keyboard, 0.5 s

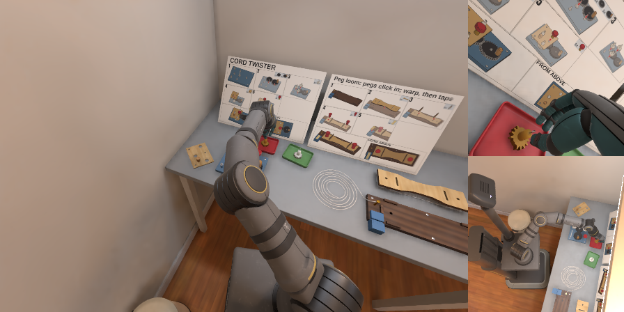R 142 552 585, 0 100 0, 62 0 79, 13, tips 13 27 105, 20 52 105, 6 52 105. Base. Head 7 50. Camera 617, 0 76 65, 100 0 0

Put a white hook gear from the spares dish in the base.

> d77 r16 s35 e5 z13 thumb 0 -3 0 index 0 2 0 middle 0 3 0
